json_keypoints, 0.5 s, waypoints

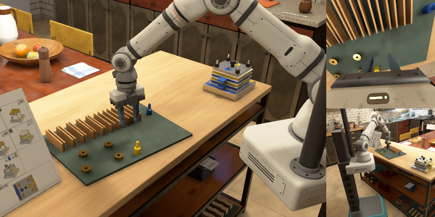R 428 477 83, -5 -7 -100, 19 -98 6, 43. Base. Camera -692 854 775, 80 -36 -48, -38 -92 5
{"arm": {"points": [433.9, 486.2, 202.9, 422.4, 508.0, 81.4, 434.2, 446.7, 85.4]}, "base": [0.0, 0.0, 0.000]}

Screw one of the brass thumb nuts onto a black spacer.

{"arm": {"points": [393.8, 559.0, 178.5, 383.5, 589.4, 58.8, 406.0, 531.1, 58.3]}}
